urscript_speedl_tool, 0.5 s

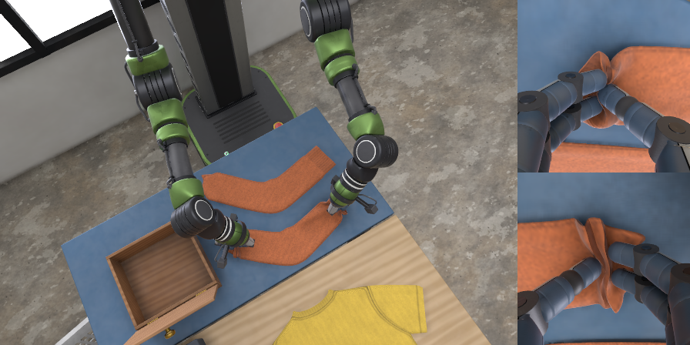R -131 1063 212, 0 100 0, -98 0 18, 6, tips 0 -11 145, 12 12 147, -12 13 147. L 144 1035 302, -4 100 -4, -71 -5 -70, 0, tips 0 5 146, 12 -7 147, -12 -7 147. Base. Camera 1882, -6 93 36, 100 7 0

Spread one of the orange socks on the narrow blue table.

speedl(in_tool([0.001, -0.001, -0.047, 0.00, 0.00, 0.00]), a=5) # right
rq_move(255) # right
set_thumb([0.000, 0.013, -0.001]) # right
set_index([0.000, -0.014, -0.001]) # right
set_middle([0.000, -0.011, 0.001]) # right
speedl(in_tool([0.000, 0.000, 0.000, 0.00, 0.00, 0.00]), a=5) # left
rq_move(255) # left
set_thumb([0.000, 0.000, 0.000]) # left
set_index([0.000, 0.000, 0.000]) # left
set_middle([0.000, 0.000, 0.000]) # left
set_base([0.000, 0.000, 0.000])
